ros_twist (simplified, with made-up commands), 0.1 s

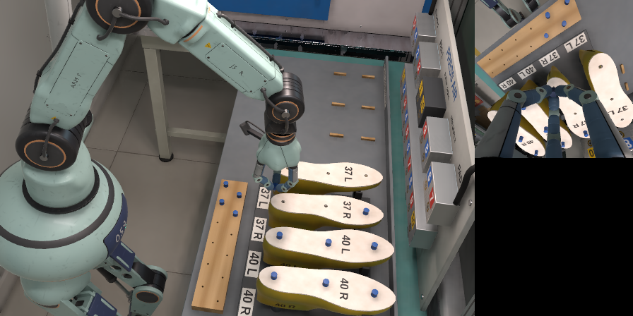R 433 66 205, -1 0 -100, 87 49 -1, 7, tips 0 -12 146, 9 5 146, -10 6 147. Base. Camera 473 -718 1137, -11 67 -74, 99 16 0

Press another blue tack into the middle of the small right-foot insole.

twist: {linear: {x: 0.223, y: 0.003, z: -0.009}, angular: {x: 0.00, y: 0.00, z: 0.00}}
gripper: {position: 0.000}
thumb: {thumb_x: 0.000, thumb_y: -0.020, thumb_z: 0.011}
index: {index_x: 0.021, index_y: 0.011, index_z: 0.021}
middle: {middle_x: -0.030, middle_y: 0.020, middle_z: 0.020}
cmd_vel: {linear: {x: 0.000, y: 0.000}, angular: {z: 0.00}}
